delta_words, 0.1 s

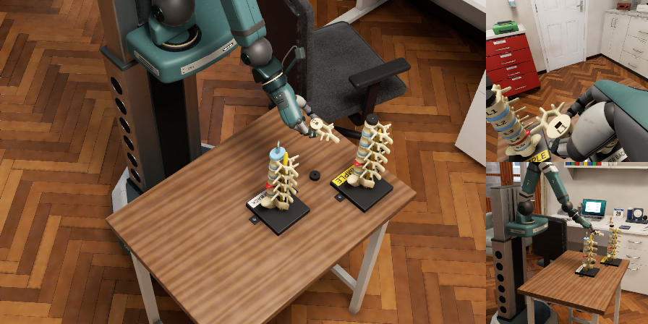R 180 1184 1064, 67 74 9, -3 15 -99, 20, tips 16 22 124, 14 69 125, 7 45 63. Base. Camera 2183, 0 78 63, 100 0 0

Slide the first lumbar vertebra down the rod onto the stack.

R left 29 up 36 near 34 tipnear 1 cw 8 tipright 6 close 15t501519495i503482495m500500500 B500500500
